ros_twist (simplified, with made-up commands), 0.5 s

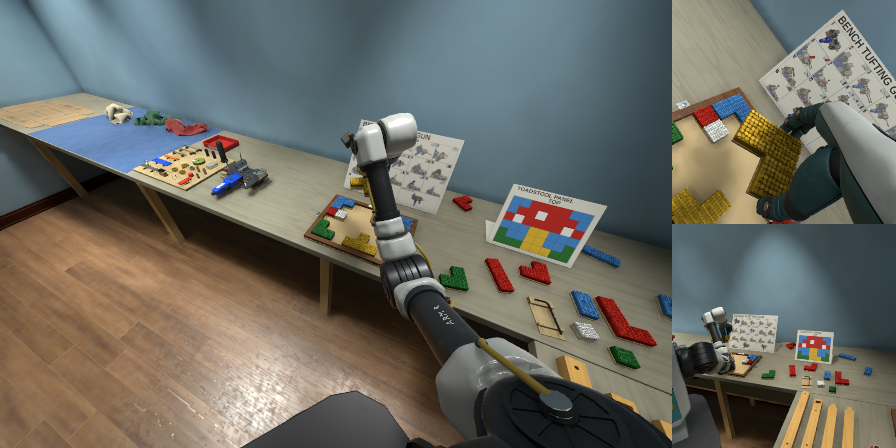R 594 -402 221, -1 1 -100, 90 -44 -1, 74, tips 15 3 125, 24 92 126, 6 92 125, -10 42 56, -22 42 51. Base. Head -26 38. Camera 124 -41 600, 64 -34 -69, -43 -90 5

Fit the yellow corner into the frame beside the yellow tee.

twist: {linear: {x: 0.000, y: 0.000, z: -0.083}, angular: {x: 0.00, y: -0.01, z: 0.67}}
gripper: {position: 0.059}
thumb: {thumb_x: 0.000, thumb_y: 0.000, thumb_z: 0.000}
index: {index_x: 0.000, index_y: 0.000, index_z: 0.000}
middle: {middle_x: 0.000, middle_y: 0.000, middle_z: 0.000}
ring: {ring_x: 0.000, ring_y: 0.000, ring_z: 0.000}
little: {little_x: 0.000, little_y: 0.000, little_z: 0.000}
cmd_vel: {linear: {x: 0.000, y: 0.000}, angular: {z: 0.000}}
head: {pan: 0.00, tilt: 0.00}
